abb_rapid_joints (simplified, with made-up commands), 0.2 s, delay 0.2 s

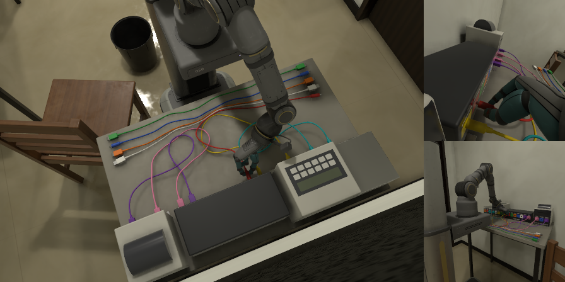R joints -3 46 12 105 101 -56 6, 528 -32 52, 51 -10 -86, -19 -98 0, 1, tips 12 30 104, 13 49 106, 6 38 53. Torso joints 576. Base. Camera 732 -175 974, -34 9 -94, 37 93 -5
MoveAbsJ [-2.7,45.8,12.4,104.8,100.7,-55.5,6.0], v10, fine, tool0;
g_MoveTo 0.8;
Set_thumb [11.9,29.8,104.0];
Set_index [13.1,48.6,105.5];
Set_middle [5.7,37.8,53.0];
Set_torso [575.8];
Set_base [0.0,0.0,0.0];

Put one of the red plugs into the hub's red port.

MoveAbsJ [-2.5,46.5,12.5,102.9,102.0,-56.3,5.1], v40, fine, tool0;
g_MoveTo 0.5;
Set_thumb [16.1,43.5,99.1];
Set_index [15.4,33.7,99.6];
Set_middle [5.6,37.8,52.9];
Set_base [0.2,0.0,0.0];
